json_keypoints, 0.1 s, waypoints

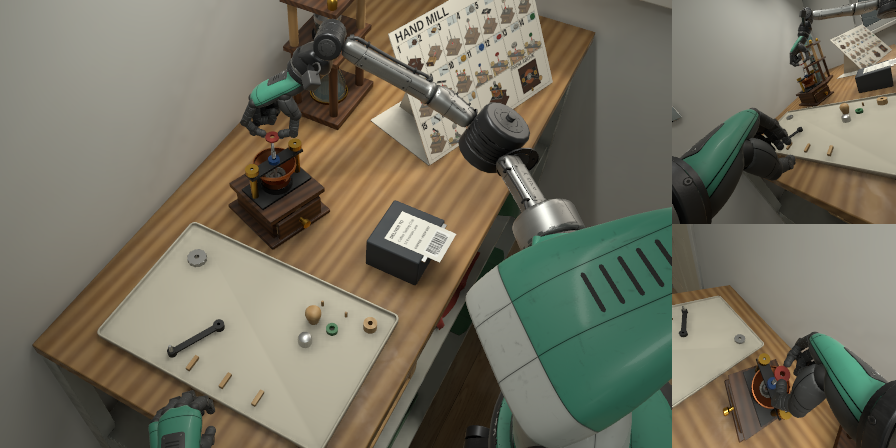R 619 -428 1061, -3 21 -98, 99 15 0, 11, tips 17 27 107, 18 63 108, 7 44 67, -10 41 60, -22 41 54. L 564 85 967, 1 -55 -83, -41 76 -51, 16, tips 15 -32 124, 21 -62 125, 4 -62 125, -13 -63 122, -28 -65 109. Base. Camera 256 473 2004, 16 -61 -78, -97 -25 -1
{"right": {"points": [622.9, -453.6, 1178.3, 603.8, -430.3, 1061.1, 634.9, -425.6, 1061.2], "thumb": [17.0, 27.1, 106.6], "index": [17.7, 63.0, 107.8], "middle": [6.5, 44.1, 67.4], "ring": [-9.6, 41.3, 59.8], "little": [-21.6, 40.6, 54.2]}, "left": {"points": [563.4, 151.3, 1067.3, 557.0, 98.6, 958.2, 571.5, 71.5, 976.3], "thumb": [15.3, -31.6, 124.3], "index": [21.0, -62.3, 125.0], "middle": [3.8, -62.1, 125.3], "ring": [-12.6, -62.6, 121.6], "little": [-27.8, -65.0, 109.2]}, "base": [0.0, 0.0, 0.000]}

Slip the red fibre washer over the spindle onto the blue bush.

{"right": {"points": [623.4, -456.3, 1172.8, 605.6, -433.2, 1055.5, 634.5, -428.8, 1055.6], "thumb": [16.6, 28.9, 105.4], "index": [18.7, 59.5, 106.3], "middle": [6.5, 44.1, 67.5], "ring": [-9.7, 41.3, 59.8], "little": [-21.4, 40.9, 53.9]}, "left": {"points": [562.8, 150.7, 1068.4, 556.9, 98.1, 959.2, 571.2, 70.9, 977.4], "thumb": [15.4, -31.4, 124.3], "index": [21.0, -62.4, 124.8], "middle": [3.9, -62.6, 125.0], "ring": [-12.6, -63.1, 121.7], "little": [-27.8, -64.2, 109.2]}, "base": [0.1, 0.1, 0.000]}
